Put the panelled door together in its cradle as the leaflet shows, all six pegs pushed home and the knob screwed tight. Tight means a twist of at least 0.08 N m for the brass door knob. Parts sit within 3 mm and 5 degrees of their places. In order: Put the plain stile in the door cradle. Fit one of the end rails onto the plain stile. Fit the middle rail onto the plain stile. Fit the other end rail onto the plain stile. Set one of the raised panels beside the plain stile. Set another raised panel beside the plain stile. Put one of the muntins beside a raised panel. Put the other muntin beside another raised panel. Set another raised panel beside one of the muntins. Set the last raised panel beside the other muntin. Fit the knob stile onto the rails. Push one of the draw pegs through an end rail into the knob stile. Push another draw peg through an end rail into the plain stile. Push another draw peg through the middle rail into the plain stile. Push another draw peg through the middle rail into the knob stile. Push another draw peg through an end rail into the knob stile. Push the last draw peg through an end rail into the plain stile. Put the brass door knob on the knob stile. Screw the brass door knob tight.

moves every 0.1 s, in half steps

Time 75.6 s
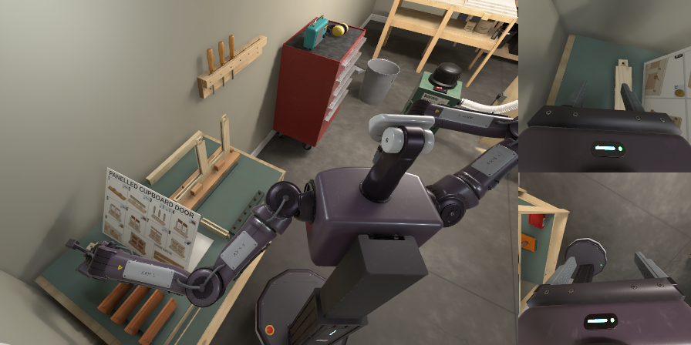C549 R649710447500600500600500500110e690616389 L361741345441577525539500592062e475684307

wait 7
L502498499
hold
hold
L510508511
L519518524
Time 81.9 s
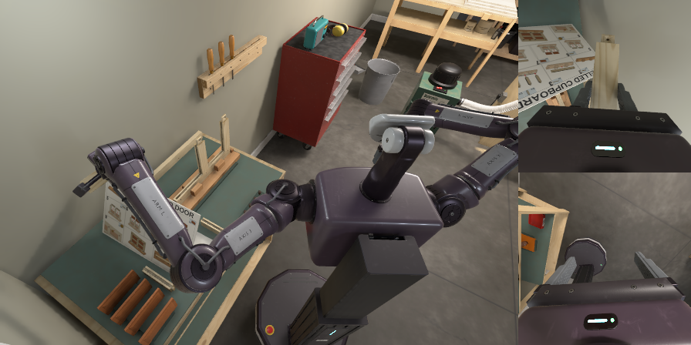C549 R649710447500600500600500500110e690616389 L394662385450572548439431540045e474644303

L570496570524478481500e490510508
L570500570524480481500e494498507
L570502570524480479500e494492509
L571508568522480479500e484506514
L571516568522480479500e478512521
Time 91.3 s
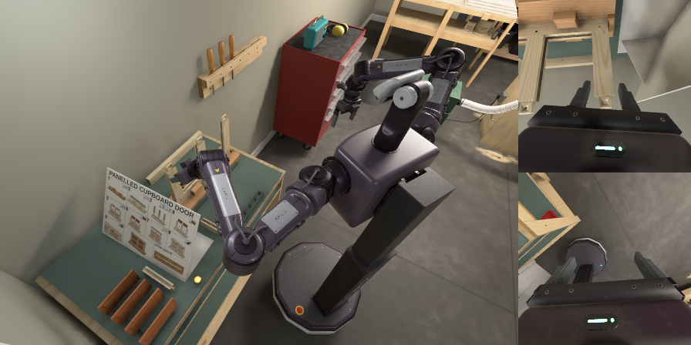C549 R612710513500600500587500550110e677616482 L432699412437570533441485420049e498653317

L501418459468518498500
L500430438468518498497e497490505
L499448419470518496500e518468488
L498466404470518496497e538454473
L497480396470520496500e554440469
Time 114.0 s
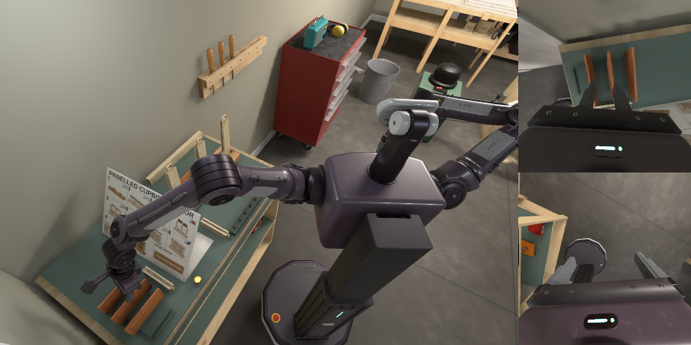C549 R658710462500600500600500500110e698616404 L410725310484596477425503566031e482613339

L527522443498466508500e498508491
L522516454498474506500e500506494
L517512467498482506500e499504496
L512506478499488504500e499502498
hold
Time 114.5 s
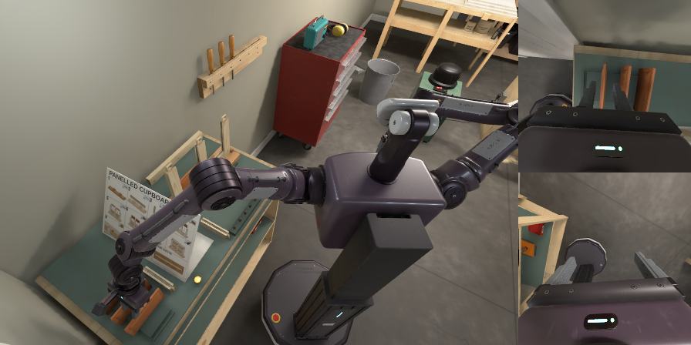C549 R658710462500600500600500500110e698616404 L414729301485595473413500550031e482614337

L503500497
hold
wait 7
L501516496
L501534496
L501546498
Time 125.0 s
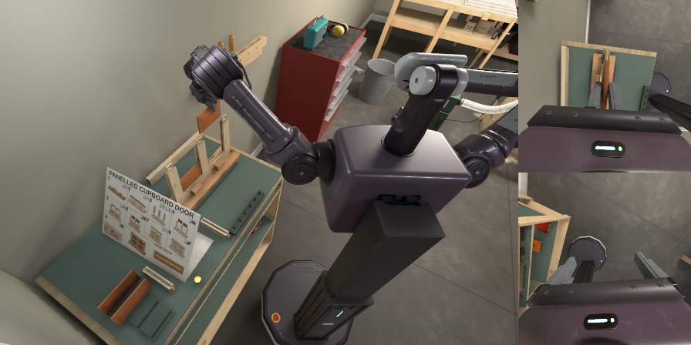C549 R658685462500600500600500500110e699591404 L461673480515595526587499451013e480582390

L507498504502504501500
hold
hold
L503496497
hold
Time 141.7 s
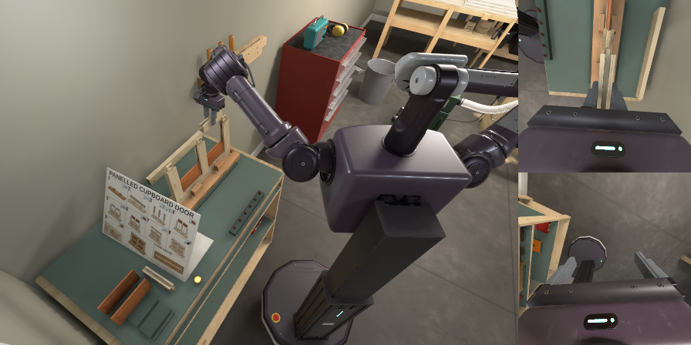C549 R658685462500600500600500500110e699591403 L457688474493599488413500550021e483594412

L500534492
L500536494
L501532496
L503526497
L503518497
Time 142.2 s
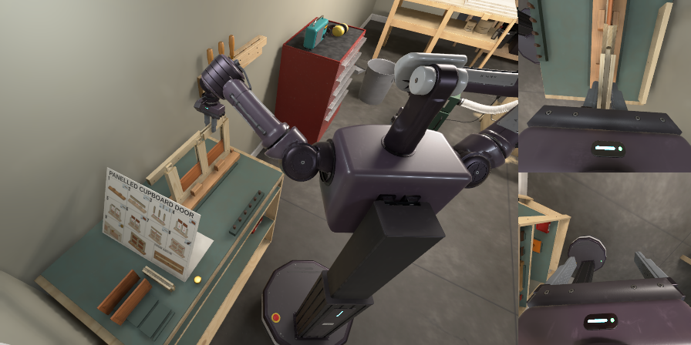C549 R658685462500600500600500500110e699591403 L457697473493599488413500550021e480598413

L501512496
L501506496
L503502497
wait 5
L501496496
hold
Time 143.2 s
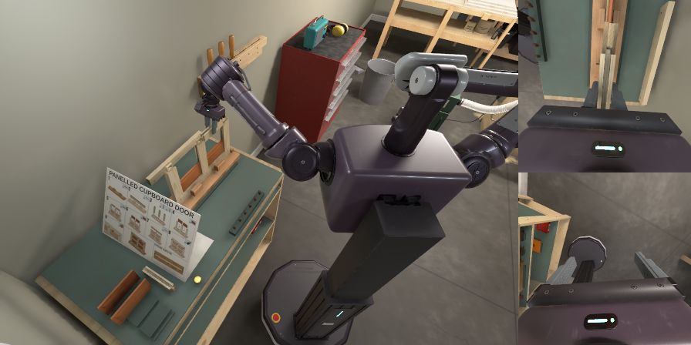C549 R658685462500600500600500500110e699591403 L457699473493599488413500550021e480599413

hold
hold
L501514496
L501532496
L501550496
L501560498
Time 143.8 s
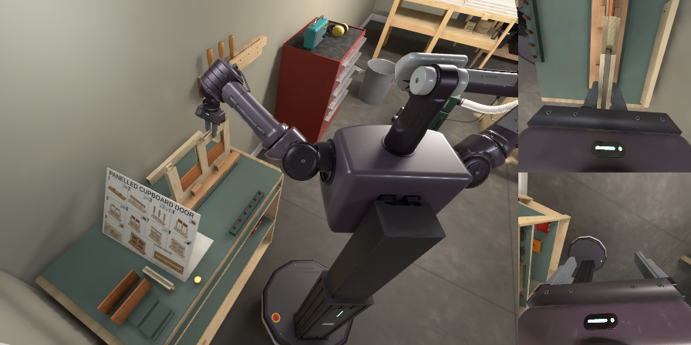C549 R658685462500600500600500500110e699591403 L457705473493599488413500550021e479602415

L501564498
L501560498
L503550497
L503538497
L501526496
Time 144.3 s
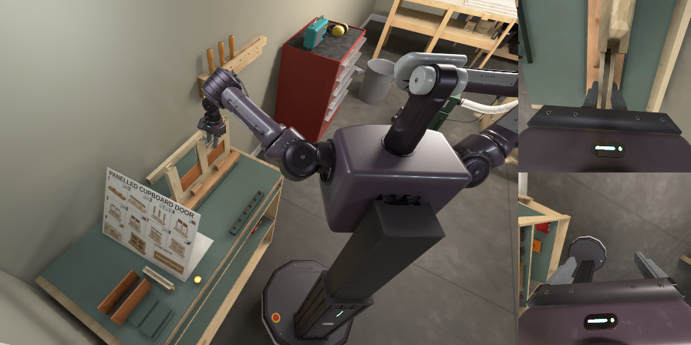C549 R658685462500600500600500500110e699591403 L457721473493599488413500550021e478610419

L501516496
L501508496
L503504497
hold
hold
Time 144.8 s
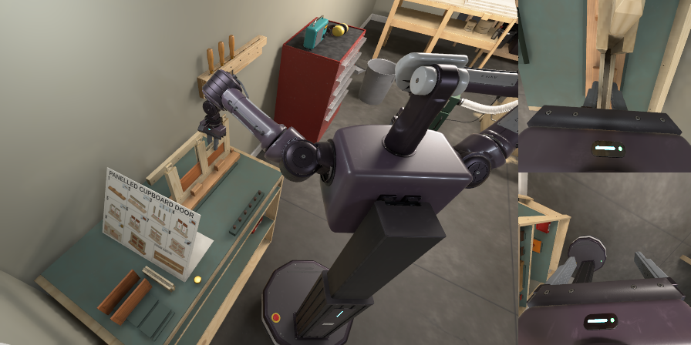C549 R658685462500600500600500500110e699591403 L457724473493599488413500550021e478612419

hold
L501502496500500500515
hold
hold
hold
hold
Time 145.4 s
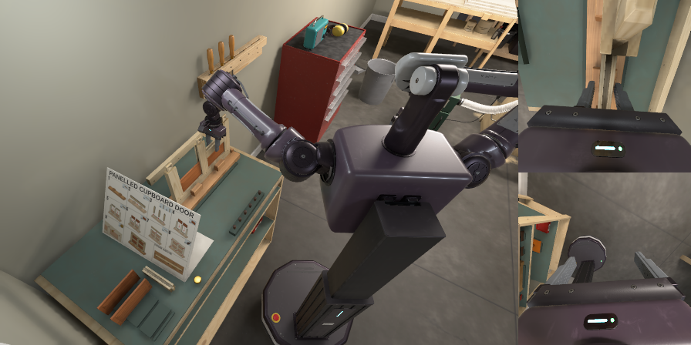C549 R658685462500600500600500500110e699591404 L457724473493599488413500550036e478612419

hold
hold
hold
L502480499
L502462499
L501444496
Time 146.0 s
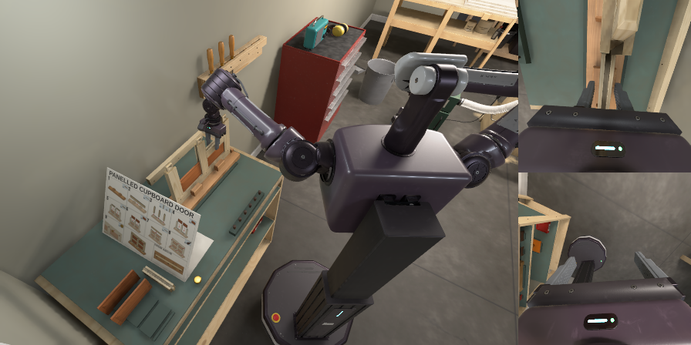C549 R658685462500600500600500500110e699591403 L457720473493599488413500550036e478610418

L500432492500498500500
L498420483500492500500
L495414472500486500503
L490408458500478500500
L485408446500472500504
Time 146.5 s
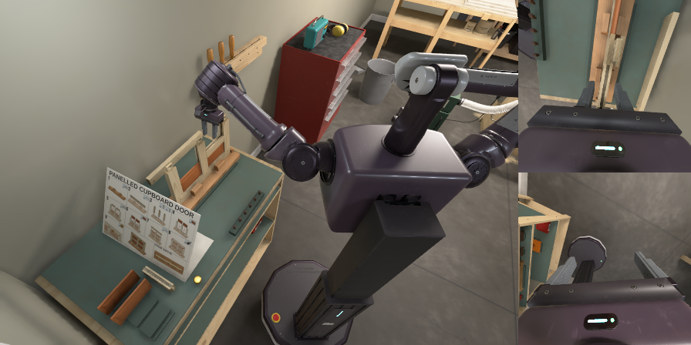C549 R658685462500600500600500500110e699591403 L455698468494599488409499541036e476599407

L482418433500472500500
L479432422501472498500e495460434
L475454408500470500500e506452431
L471470399500470500500e501466426
L473486400500472500500e494486428
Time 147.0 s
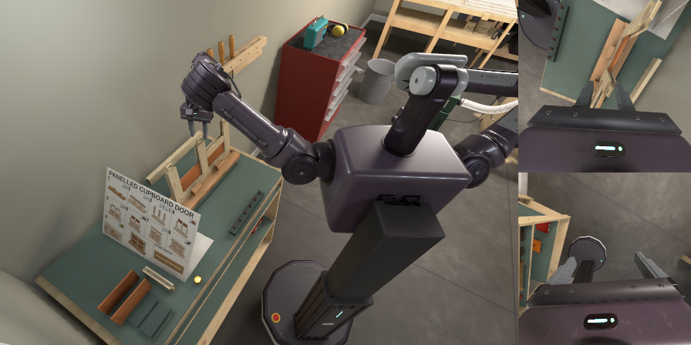C549 R658685462500600500600500500110e699591404 L448683446498599488401500514040e473589385

L474496410500476500500e501484440
L480500433498482499500e505486464
L490498460498490499500e505494483
L496498482
L502498494499498502500
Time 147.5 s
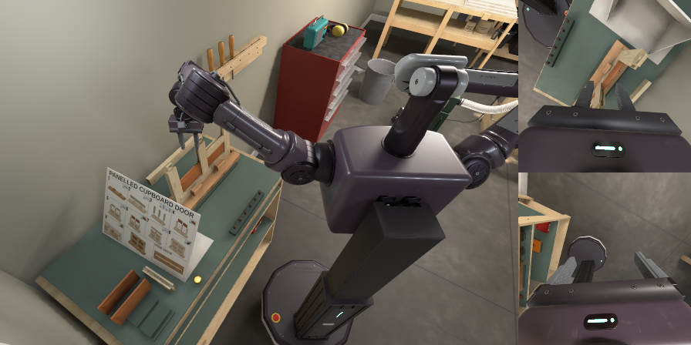C549 R658685462500600500600500500110e699591404 L444682431500599488400500500040e474587374

hold
L503498497500500500500
hold
hold
B500500501
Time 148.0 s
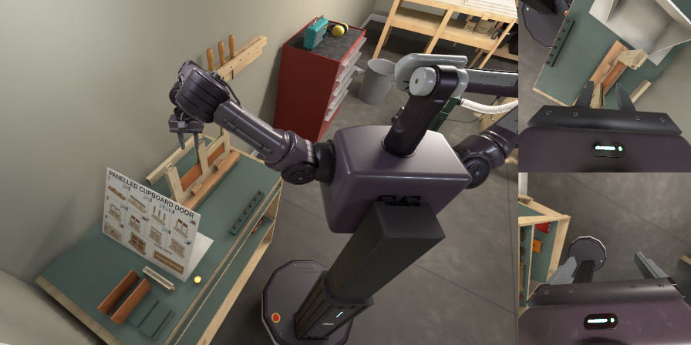C549 R658685462500600500600500500110e699591404 L444682431500599488400500499040e474587374

B503500508
B508501520
B514503535
B519504548
B524505558
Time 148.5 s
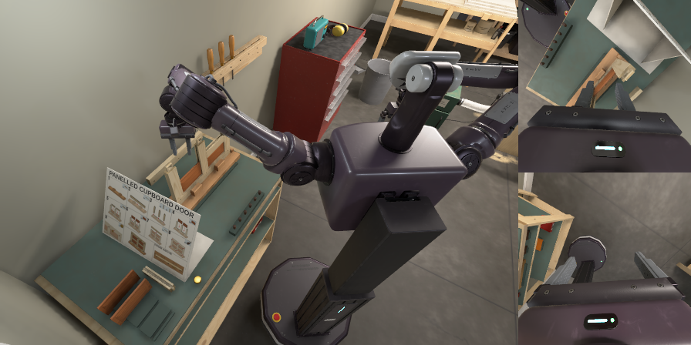C549 R646685474500600500599500510110e692591420 L436682421501599488401500489040e471587368

B526506565
B527506569
B528506571
B527506569
B525506564
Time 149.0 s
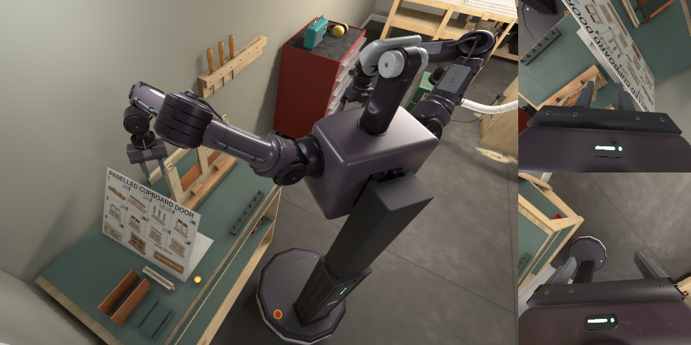C549 R608685499500600500593500536110e667591459 L419682394504599489407500464040e467587351

B522505556
B518503545
B512502532
B507501517
hold
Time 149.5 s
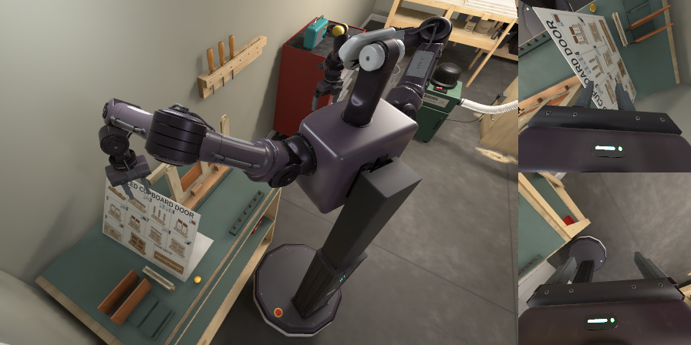C549 R583685509500600500587500550110e648591478 L413683376506599490413500450040e467586341

hold
hold
hold
hold
hold
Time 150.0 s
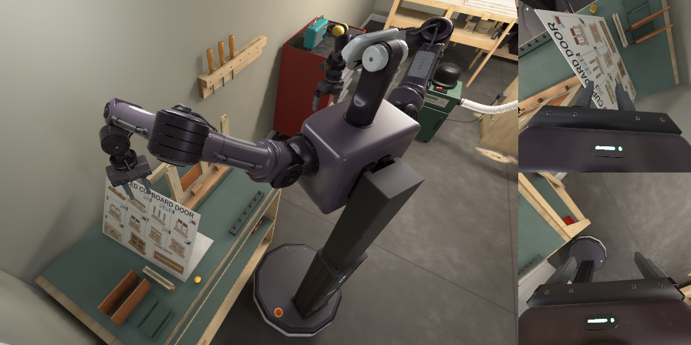C549 R584685509500600500587500550110e648591479 L413682376506599489413500450040e467587342

hold
hold
hold
L515512483500494500500
L525528467500486500500
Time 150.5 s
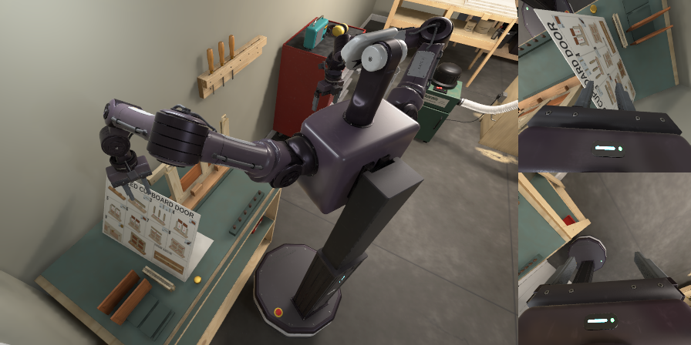C549 R584685509500600500587500550110e648591478 L414684375506599489414500448040e467587340

L535542453500482500500
L544552441500478500500
L548556436500474500500
L548558436500474500500
L545560438500474500500
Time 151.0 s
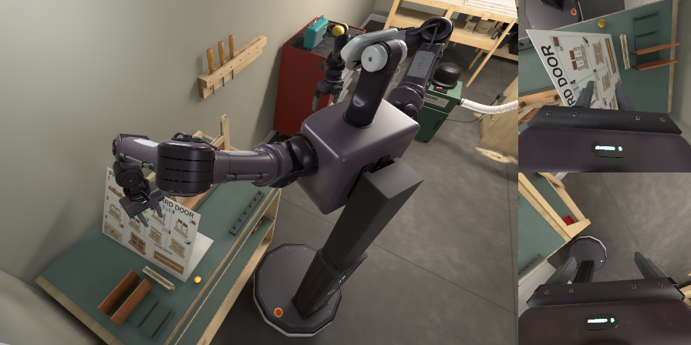C549 R584685509500600500587500550110e648591479 L425698360509599491427500431040e473592327

L541562438500474500500
L534566441498474499500e504512486
L525572443498474499500
L512578445501478498500
L498580452500482500500
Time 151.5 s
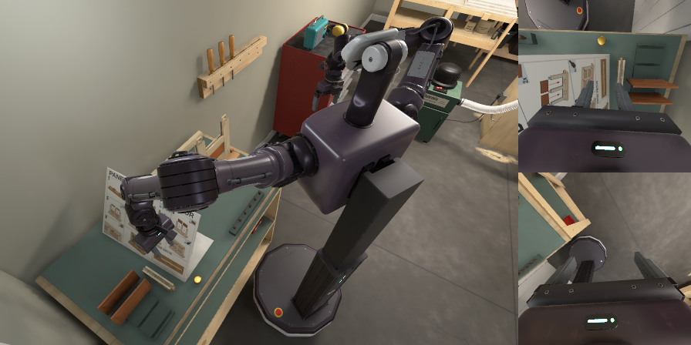C549 R584685509500600500587500550110e648591479 L432718344512599493446501416040e473597323

L485582457
L477582461500496500500
L476576467
L478564474
L484542481
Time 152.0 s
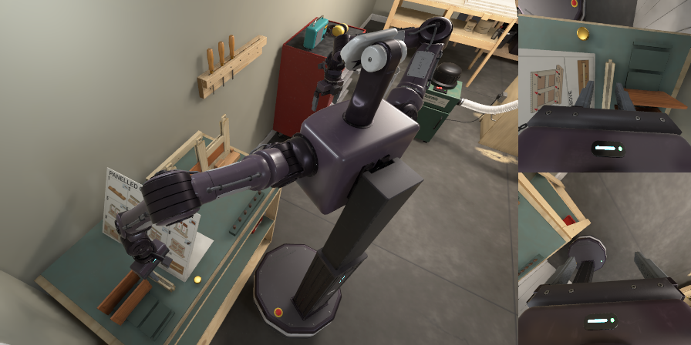C549 R583685509500600500587500550110e648591479 L426740334513599494451501413040e463611325

L493522488
hold
L502500499
hold
L502498501
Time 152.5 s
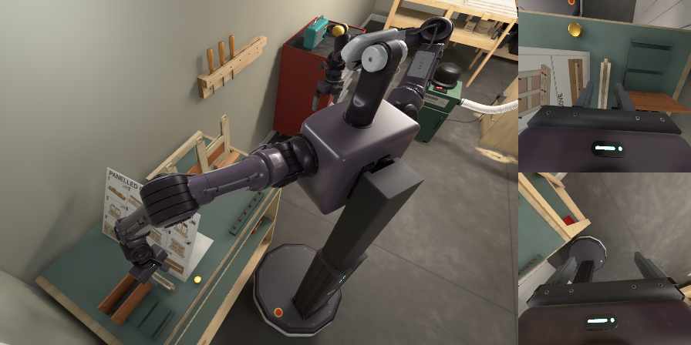C549 R584685509500600500587500550110e648591479 L425744332512599494451500413040e461614326

hold
hold
hold
L502514501
L502530501
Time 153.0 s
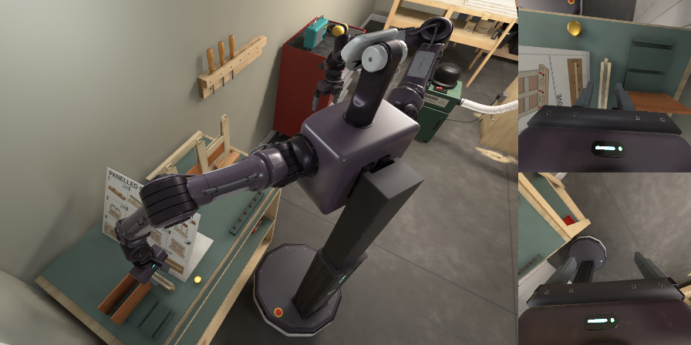C549 R584685509500600500587500550110e648591479 L425746333512599494451501413040e461615326

L502540501
L501542498
L501538498
L502532499
L504526499
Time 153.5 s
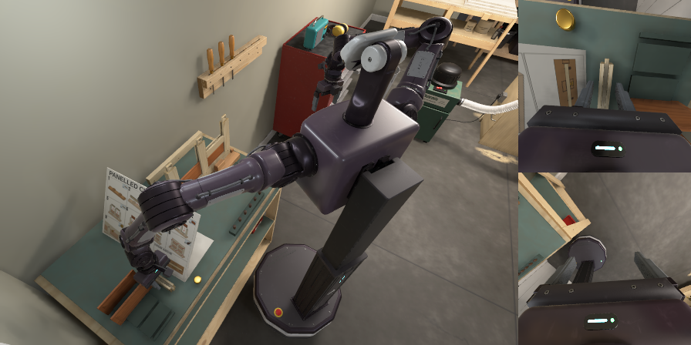C549 R583685509500600500587500550110e648591479 L425757333512599494451501413040e457623328

L504522499
L502514499
L502508499
hold
L502498501
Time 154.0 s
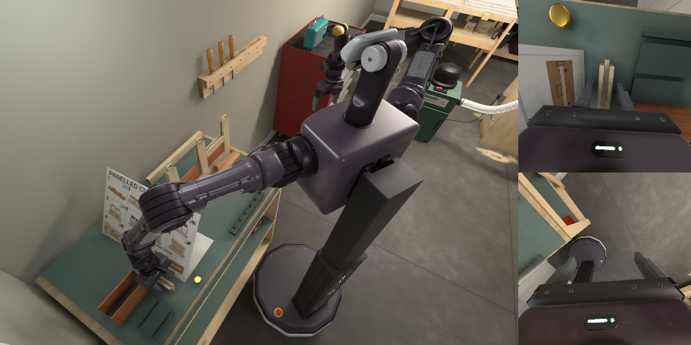C549 R584685509500600500587500550110e648591479 L425760332512599494451500413040e456626329

L502498501499500502460
L502498501
hold
hold
hold
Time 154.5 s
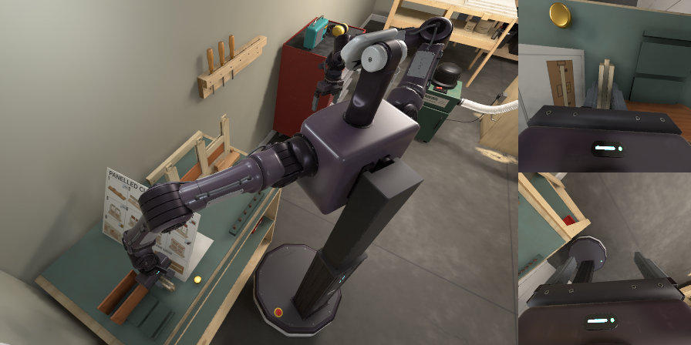C549 R584685509500600500587500550110e648591479 L425760333512599493451500413021e456626329

hold
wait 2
L502486499
L502470501
L503452505500504500500
L506436510500510500500
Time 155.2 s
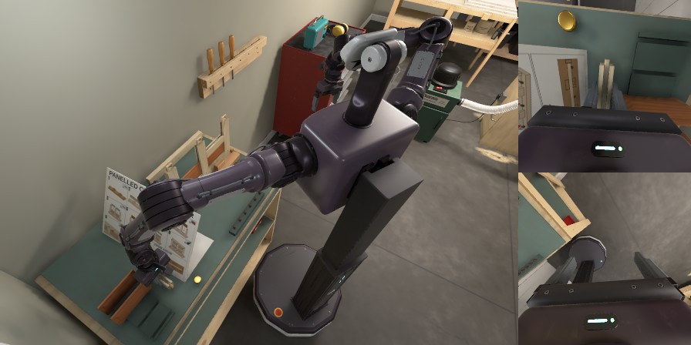C549 R583685509500600500587500550110e648591479 L425752333511599493449500414021e458621328

L505420520502518501500
L504408530502524501500
L505400536502530501500
L505398536502532501500
L507398537502534501500
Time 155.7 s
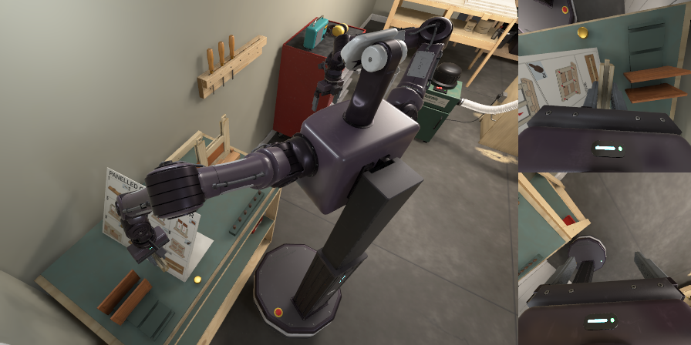C549 R584685509500600500587500550110e648591479 L425726342508599492428500431021e466604325

L506398539502534501500
L506398541502532501500
L506400541502532501500
L505400543500534500500
L506402547500534500500
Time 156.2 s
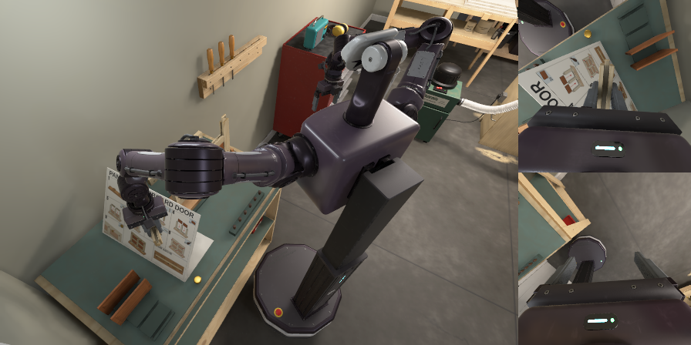C549 R584685509500600500587500550110e648591479 L426698354504599491409500458021e477589326

L506406555500534500500
L508414562500532500500e509486506
L510426571500532500500e494496509
L508438581500534500500e485490527
L509458591500534500500e474488545
